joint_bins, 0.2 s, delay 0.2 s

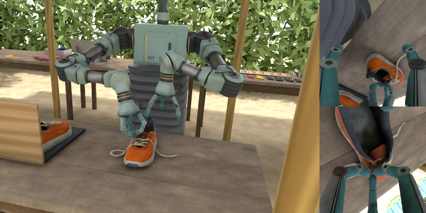R joints 67 32 -86 112 78 -79 71, 487 -40 74, 27 34 -90, 78 47 41, 9, tips 0 -13 132, 10 6 132, -10 6 132. L joints 66 23 -78 134 118 -130 42, 330 53 128, 5 -7 -100, 34 94 -4, 142, tips 0 83 146, 71 -41 147, -71 -41 147. Torso joints 393. Base. Camera 1448 172 535, -94 -11 -32, -13 99 5

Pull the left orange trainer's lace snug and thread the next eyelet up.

131 131 129 131 132 127 128 27 128 128 128 128 128 128 128 128 128 128 128 128 128 128 128 128 255 128 128 128 128 128 128 128 128 128 128 128 128 128
